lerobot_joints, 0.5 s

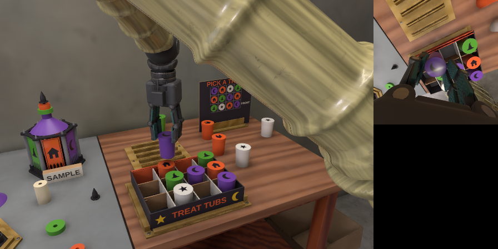R joints 130 -15 -62 116 58 -63 9, 554 -546 964, -1 0 -100, -100 2 1, 47. Torso joints 535. Base. Camera 288 124 1302, 27 -87 -40, -96 -29 -1
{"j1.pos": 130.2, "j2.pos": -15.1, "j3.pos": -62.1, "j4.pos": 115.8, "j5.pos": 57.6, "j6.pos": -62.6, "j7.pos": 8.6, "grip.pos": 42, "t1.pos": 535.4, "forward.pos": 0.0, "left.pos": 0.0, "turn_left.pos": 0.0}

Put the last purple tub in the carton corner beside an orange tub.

{"j1.pos": 135.1, "j2.pos": -16.5, "j3.pos": -52.9, "j4.pos": 114.5, "j5.pos": 53.2, "j6.pos": -58.7, "j7.pos": 40.3, "grip.pos": 37, "t1.pos": 534.8, "forward.pos": 0.1, "left.pos": 0.0, "turn_left.pos": 0.0}
